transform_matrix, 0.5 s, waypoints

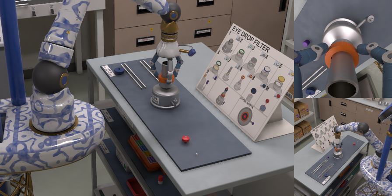R 482 196 123, 0 0 -100, -89 -46 0, 59, tips 0 -37 146, 30 18 146, -36 18 147. Base. Camera 103 -1398 949, 16 86 -49, 98 -17 2
matrix: 0.462 -0.887 -0.005 0.482 -0.887 -0.462 0.000 0.196 -0.002 0.004 -1.000 0.123; gripper: 0.059; thumb: 0.000 -0.037 0.146; index: 0.030 0.018 0.146; middle: -0.036 0.018 0.147
base: 0.000 0.000 0.000

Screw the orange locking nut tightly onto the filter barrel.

matrix: 1.000 -0.010 -0.002 0.482 -0.010 -1.000 -0.002 0.196 -0.002 0.002 -1.000 0.123; gripper: 0.060; thumb: 0.000 -0.038 0.146; index: 0.031 0.019 0.146; middle: -0.035 0.018 0.147
